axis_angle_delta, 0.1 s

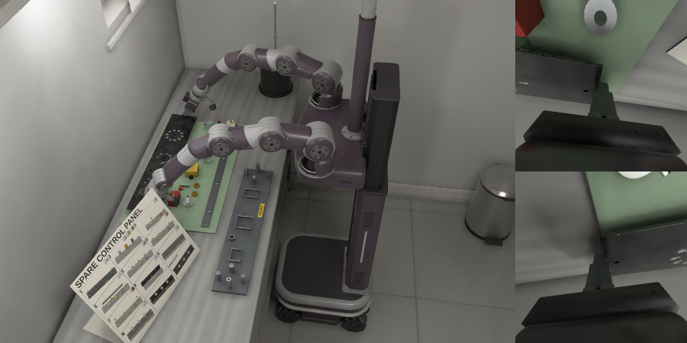R 700 -308 855, 51 -3 -86, 2 100 -2, 0. L 703 303 856, 52 1 -85, -1 100 1, 0. Base. Camera -1 1504 2309, 15 -71 -69, -98 -17 -3

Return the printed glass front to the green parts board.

right position: 0.0 0.9 -0.1; rotation: 0.82 0.14 0.56 1.0
left position: 0.0 -0.8 -0.2; rotation: -0.81 -0.10 -0.58 1.0
